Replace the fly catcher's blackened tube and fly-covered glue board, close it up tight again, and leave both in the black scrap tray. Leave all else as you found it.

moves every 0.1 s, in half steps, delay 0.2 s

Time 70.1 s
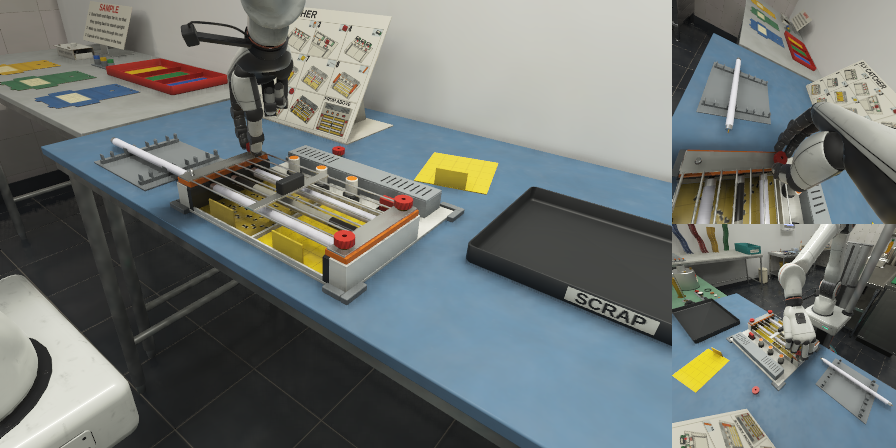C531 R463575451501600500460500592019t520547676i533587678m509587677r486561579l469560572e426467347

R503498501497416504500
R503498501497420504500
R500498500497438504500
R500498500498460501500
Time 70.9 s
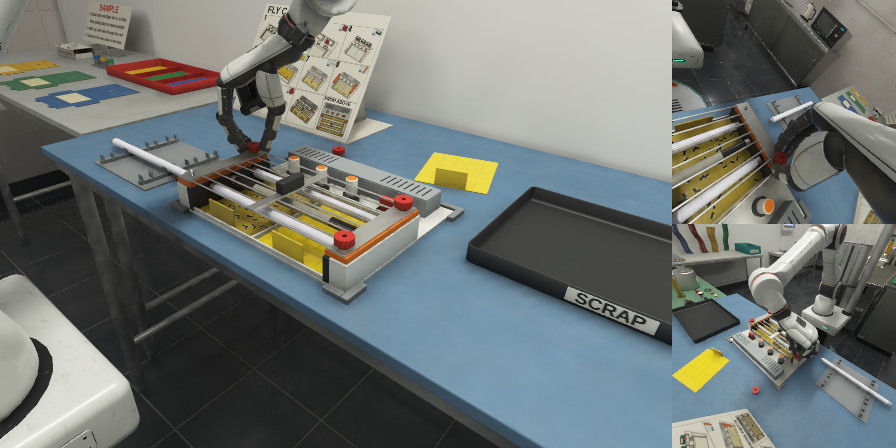C531 R464575452500600501402500520019t520547676i533587678m509587677r486561579l469560572e440481369

Rt500503499i500499499m500498499
Rt500499500i500501500m500501500
R499498498500502500500t500499500i500502500m500502500
R499498498500516500500t500499500i500502500m500502500
R501496497500536500500t500498500i500503500m500503500
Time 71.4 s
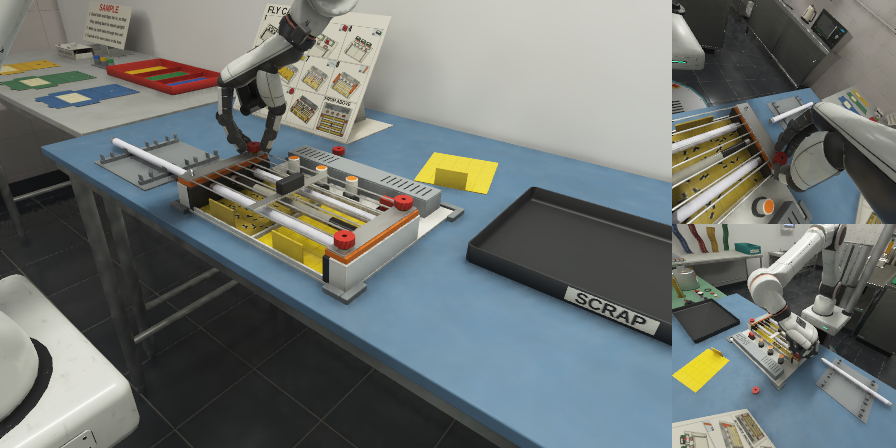C531 R464575452500600500402500520021t520545676i534587678m509587677r486561579l469560572e440481369

R500494496500562500500t500494500i500505500m500506500r500499502l500499502
R498492496501582497500t500494500i500505500m500505500l500500504
R497492495501590497500t501496500r500497508l500498505
R497492495504590498500r500498506l502497508
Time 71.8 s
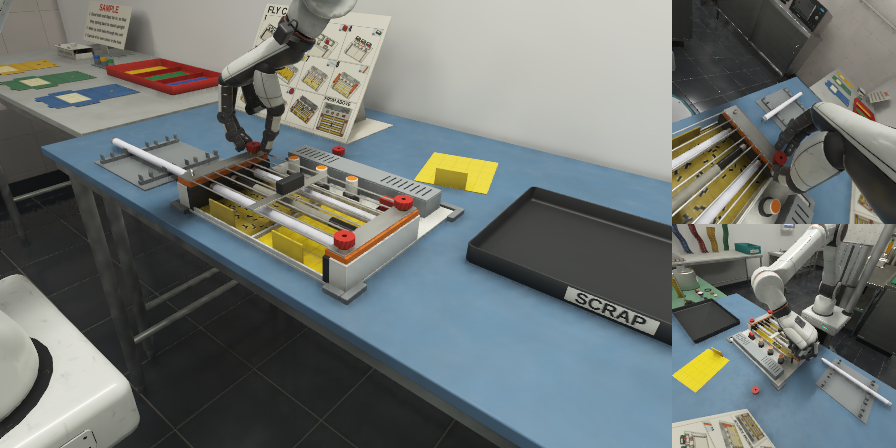C531 R464575452500600499411500546028t520542677i534591678m509592677r486561580l468560573e438477363

R500494496504584498500l501498505
R500496496503578496500r500500503
R498498496503568496500r500500503l500500502
R498498496503562496500r500500503l501500502
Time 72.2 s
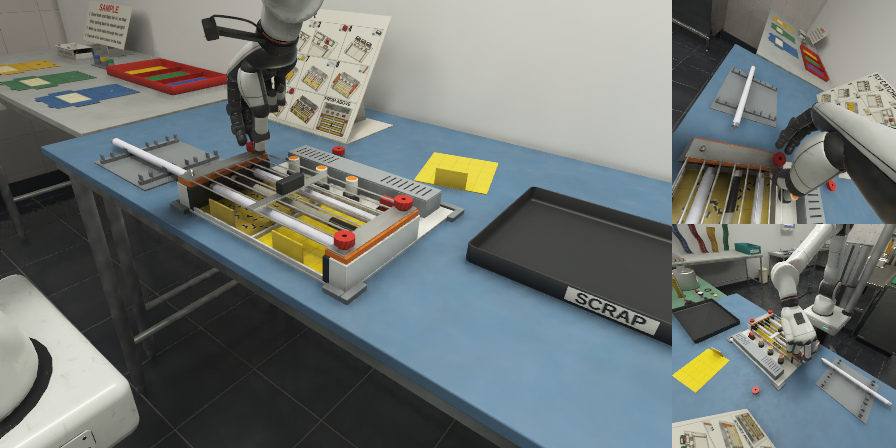C531 R463574452499600498459501591035t521538677i534594678m509595677r486558587l469556581e427467349

R498498496503552496500r500500503l501500502
R498498496503544496500r500500503l501499502
R499498498501538497500
R499498498500534496500r500499502
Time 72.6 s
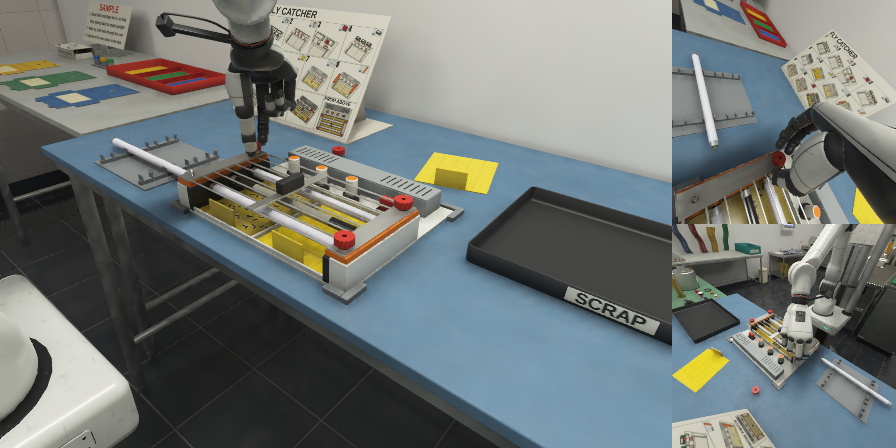C531 R463574451499600499505501600035t521538677i534594678m509595677r486558591l469557583e419464340

R499498498500532496500
R499496498501530497500r500500501
R499498498499528498500
R499500498499526498500
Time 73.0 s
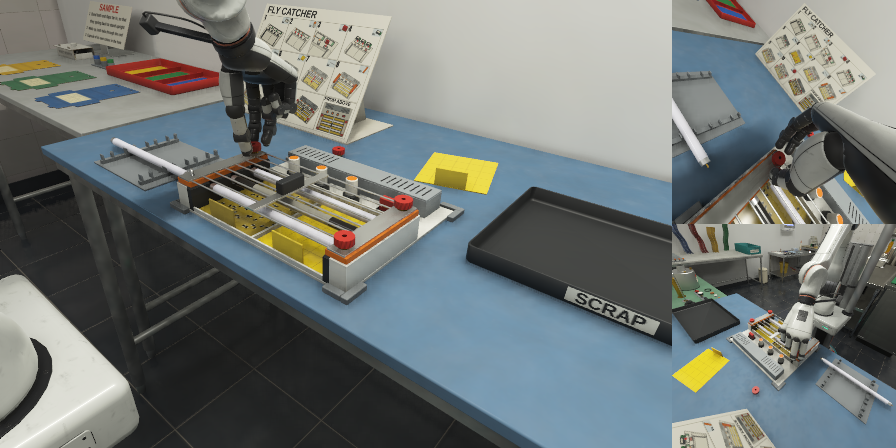C531 R463574451500600500532500595035t521538677i534594678m509595677r486557594l470556584e415463337

R499500498499528498500
R501498497499530498500
R499498498499532498500
R500498500499536498500
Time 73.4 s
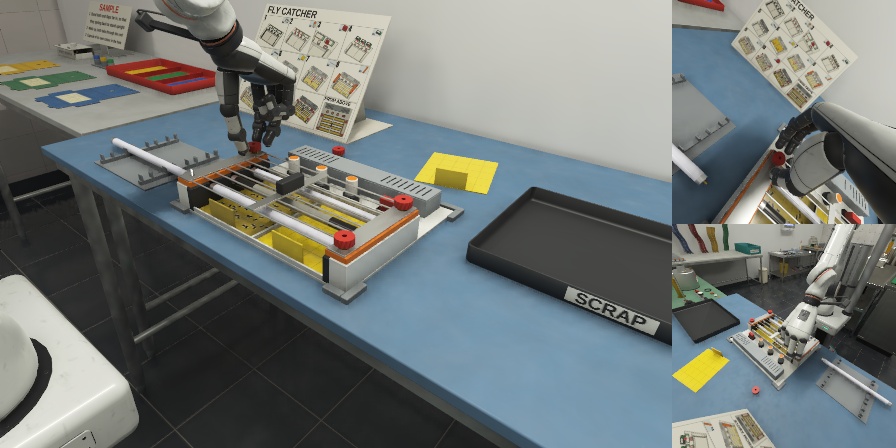C531 R463574451500600500551500586035t521538677i534594678m509595677r486557594l470556584e414463336

R500498500499546498500
R502498499499558498500
R502500499498572496500
R502498499498584496500
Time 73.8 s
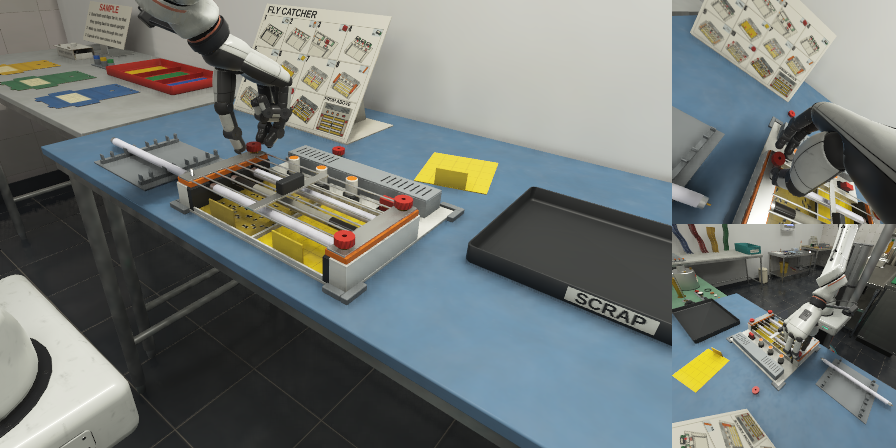C531 R463573452499600500574501568035t521538677i534594678m509595677r486557594l470556584e413463338

R500498500498594496500
R500500500497598499500
R500502500497596499500
R500502500497596499500
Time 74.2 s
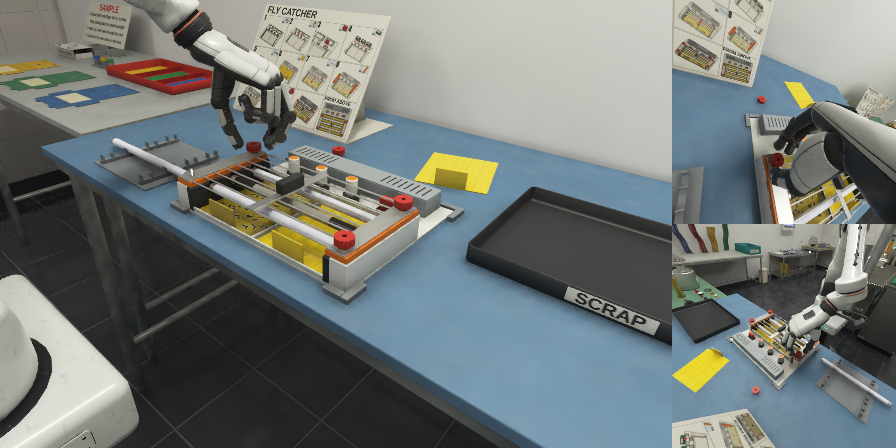C531 R463573452500600501599500512035t521538677i534594678m509595677r486557594l470556584e413466350

R499502498496596500500
R499502498496596502500
R499502498496596502500
R501502497496596502500
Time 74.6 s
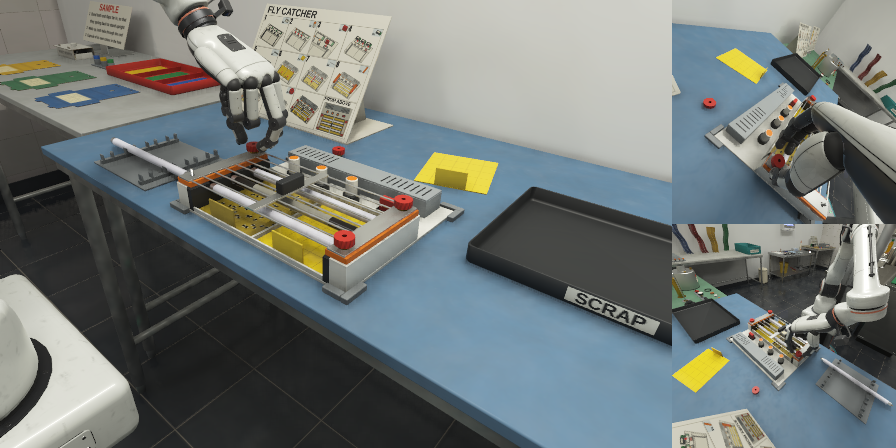C531 R463573452501600501581500442035t521538677i534594678m509595677r486557594l470556584e416475370

R501506497499598503500
R501508497501598502500
R501506497499594503500
R499506498500584504500
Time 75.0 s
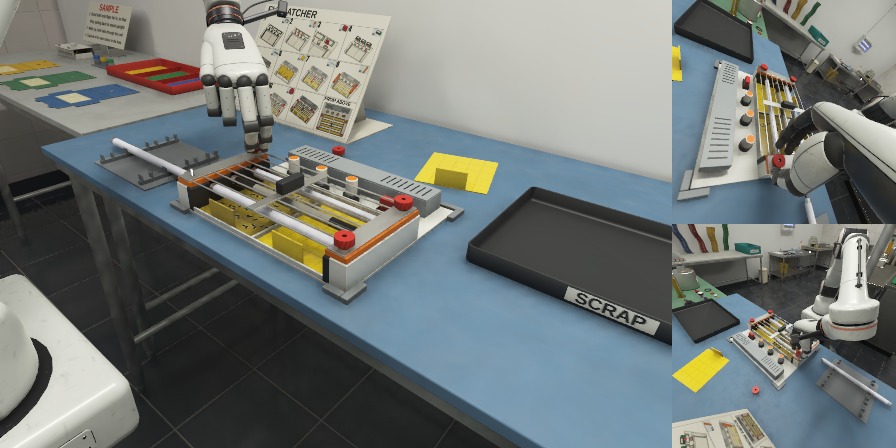C531 R463573452501600500522500402035t521538677i534594678m509595677r486557594l470556584e425488385

R501504497502562504500
R500502496502538504500
R498500496501520502500
R501498497501506502500
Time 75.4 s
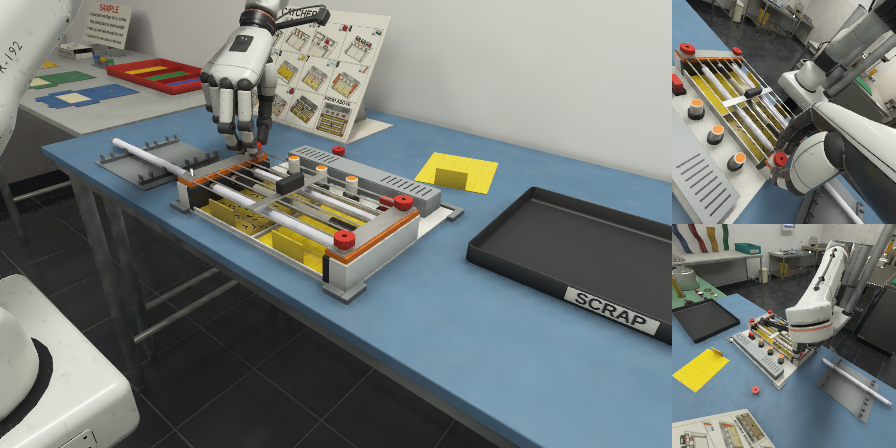C531 R464575452501600500461500408035t521538677i534594678m509595677r486557594l470556584e434496390

hold
hold
Rt500506500i500495500m500496500
Rt500510500i500490500m500490500
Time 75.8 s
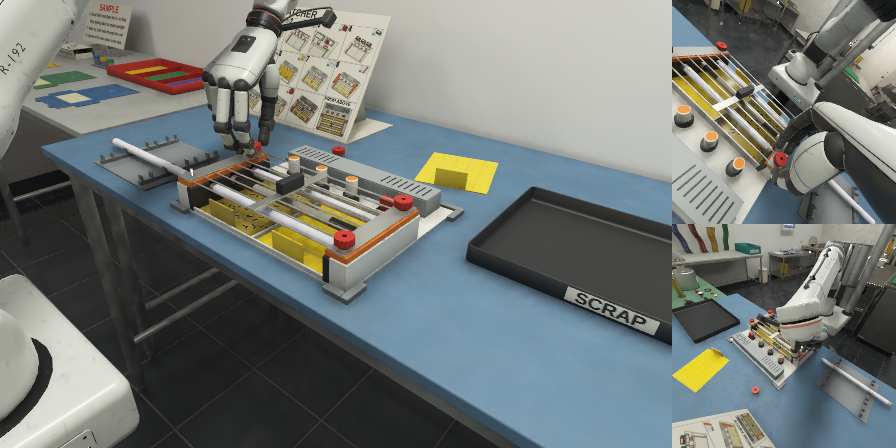C531 R463575452500600500453500412035t521538677i534594678m509595677r486557594l470556584e435497389

Rt500503499i500499500m500499500r500500499
Rt501507498i499497499m500497499r500500497l500500498
Rt501512496i499496498m500496498r500500496l501500496
Rt501514496i499493498m500494498r500500496l501501496
